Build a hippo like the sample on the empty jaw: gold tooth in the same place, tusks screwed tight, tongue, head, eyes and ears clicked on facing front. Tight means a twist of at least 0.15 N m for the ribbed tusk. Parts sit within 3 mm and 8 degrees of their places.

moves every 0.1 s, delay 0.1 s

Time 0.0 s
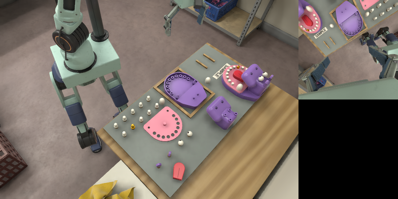C558 R530652429500600500411500455138e444570417

hold
B500502502
B499507509
B498514518
B496520526
B495526532
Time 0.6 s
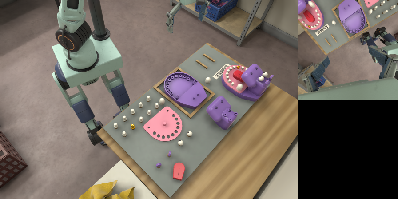C558 R533652435500600500412500452138e446570419

B495530537
B494533541
B494534543
B494533542
B494531540
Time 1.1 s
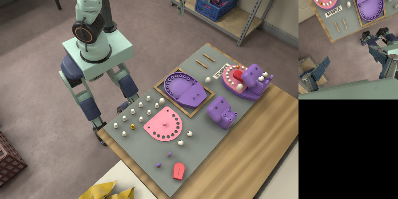C558 R545652464500600500420500440138e461570435

B494527536
B495524531
B497518523
B499511515
B499505506
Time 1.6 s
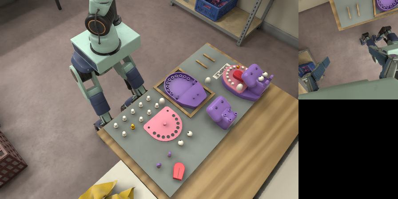C558 R550652488500600499428500431138e471570450

hold
hold
hold
hold
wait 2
Re503501494
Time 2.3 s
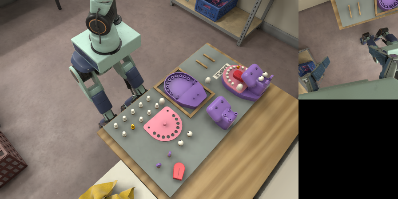C558 R550652488500600500428500430138e472570451

Re506502489
Re507503487
Re507503487
Re508504486
Re509504485
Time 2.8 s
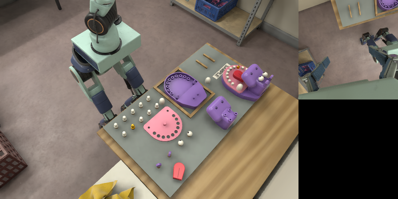C558 R551652488500600500428500430138e474571446

Re511506483
Re512507482
R500501499500500500460e513508482
R496503493500499500460e504504484
R492507485500497500460
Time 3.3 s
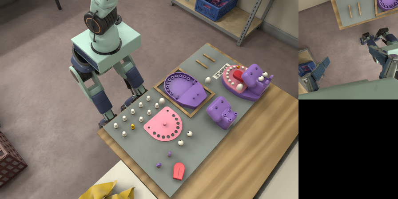C558 R551652488500600500428500430138e480574437

R486511473500495500460
R480516462500493500460
R478518456500492501460e463490492
R478518456500492501460e466493492
R478518455500492501460e471498483
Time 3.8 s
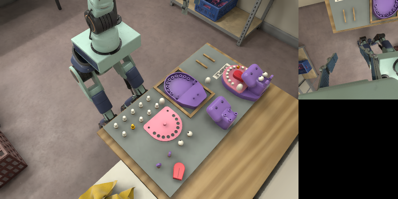C558 R542659473501600500436500423079e466570432

R477518455500493500462e475502473
R477519453500493500500e476506466
R477518454499492501500e478509465
R477518455499492501500
R477519453500492501500
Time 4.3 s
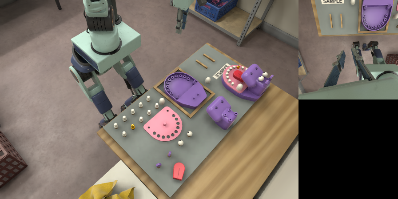C558 R530669448501600500448501414026e451572417

R477519453500492501500
R477519455499492501500
R476519455499492500500
R477518455499492500500
R477519454499492501500e473519479
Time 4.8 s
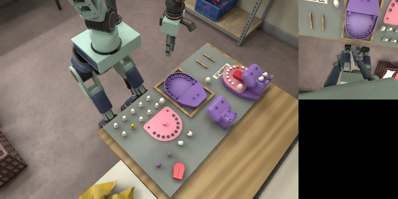C558 R517679424501600501462501407026e436581401

R477519454499492501500e473520481
R477519455499492501500e473519485
R477519455499492500500e474519487
R477518455499492500500e475520488
R477518454499492501500e476520490
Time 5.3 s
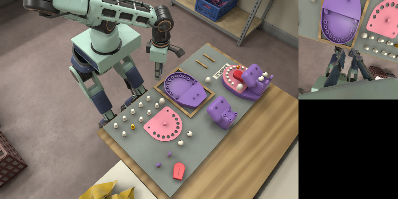C558 R504690399501600501477501403026e421592391

R480518459499493501500e481518492
R485517469499495500500e486514494
R491512481499497500500e493508496
R496507491e499503498
R499503498e501500500
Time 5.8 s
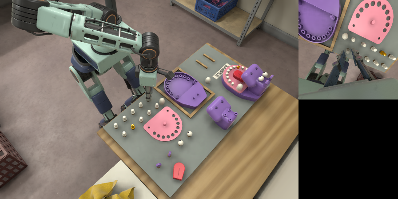C558 R494699381500600501489501401026e411602386

Re502499500
R500500500499500500500
hold
hold
hold
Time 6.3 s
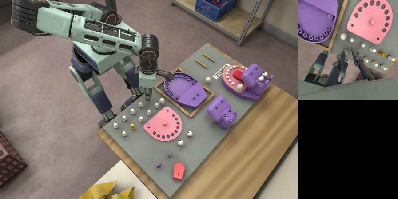C558 R494700380500600500489500401026e411601386

hold
R502505502
R503510504
R503511505
R503509503
R501505502
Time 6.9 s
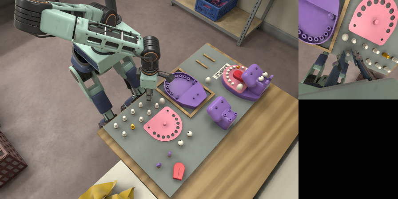C558 R495703382500600500489500401026e413602385

R500502501
hold
R500500500500500500474
hold
hold
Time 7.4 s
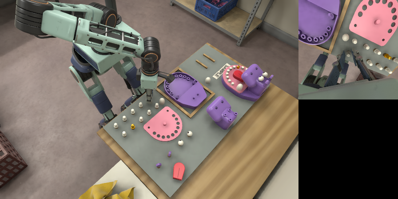C558 R495704382500600500489500401023e414602384

hold
hold
hold
R500498500
R500489500
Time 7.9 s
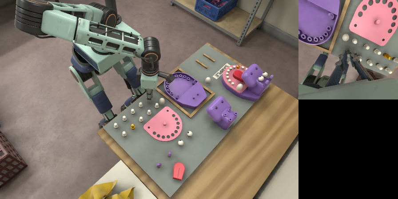C558 R495704382500600500489500401012e414602384

R502481502e498496505
R512478512e508493503
R524482522e522489500
R532490531e535488497
R536498536e542490496
